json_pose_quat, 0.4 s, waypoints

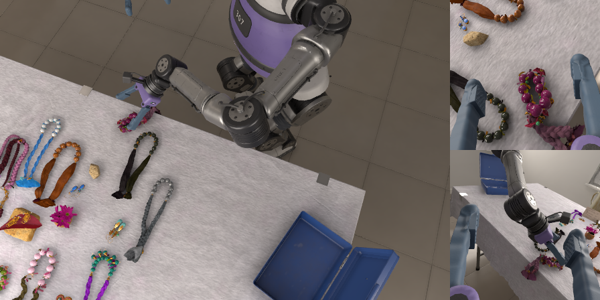R 435 -63 1017, 3 100 -7, 100 -3 0, 100. L 609 130 830, 80 0 -60, 0 -100 0, 100. Camera 532 736 1825, -14 -34 -93, -92 39 0
{"right": {"position": [0.435, -0.063, 1.017], "rotation": [0.477, -0.525, -0.509, -0.488], "gripper": 0.100}, "left": {"position": [0.609, 0.130, 0.830], "rotation": [0.001, -0.895, 0.001, -0.446], "gripper": 0.100}}

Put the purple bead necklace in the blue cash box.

{"right": {"position": [0.435, -0.064, 1.017]}, "left": {"position": [0.614, 0.121, 0.814], "rotation": [0.005, -0.938, -0.013, -0.345], "gripper": 0.062}}
